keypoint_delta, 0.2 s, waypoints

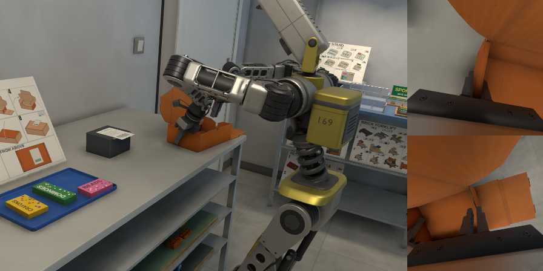R 91 445 1676, -24 97 9, 64 9 76, 9. L -49 518 1488, -37 89 27, 58 0 81, 9. Base. Camera 540, 3 31 95, 100 -10 0

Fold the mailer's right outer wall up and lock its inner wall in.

R539498555480491476475498467 L500514498493497495503497510 B500500500
